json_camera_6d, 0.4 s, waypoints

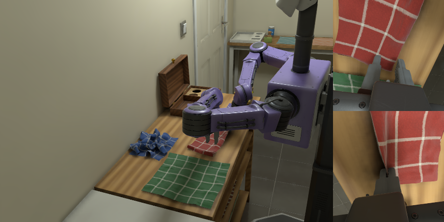R 314 87 1614, -20 82 54, -89 -38 25, 2. L 205 131 1456, 7 89 45, 91 13 -39, 28. Base. Camera 1642, -7 -89 -45
{"right": {"position": [0.314, 0.087, 1.614], "rotation": [-0.412, 0.432, -0.802, -0.889, -0.385, 0.250], "gripper": 0.002}, "left": {"position": [0.205, 0.131, 1.456], "rotation": [0.410, -0.438, 0.800, 0.910, 0.130, -0.395], "gripper": 0.028}, "base": [0.000, 0.000, 0.000]}

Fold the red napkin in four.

{"right": {"position": [0.314, 0.087, 1.614], "rotation": [-0.412, 0.433, -0.801, -0.886, -0.395, 0.242], "gripper": 0.005}, "left": {"position": [0.204, 0.130, 1.456], "rotation": [0.410, -0.437, 0.801, 0.909, 0.128, -0.395], "gripper": 0.028}, "base": [0.000, 0.000, 0.000]}
